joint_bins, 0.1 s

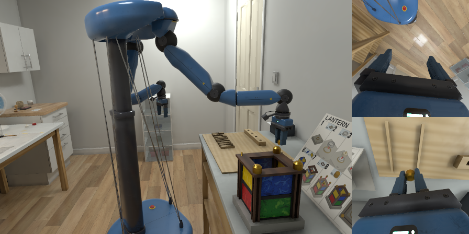R joints 48 38 55 1 -93 -34, 460 -639 90, 0 1 -100, 25 97 1, 24. L joints 9 -25 134 0 -109 -9, 271 244 102, 0 0 -100, 0 100 0, 94. Torso joints 787. Base. Camera -539 -1325 512, 49 84 -24, 85 -52 -5

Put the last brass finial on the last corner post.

137 126 136 129 121 114 0 128 128 128 128 128 128 255 128 128 128 128
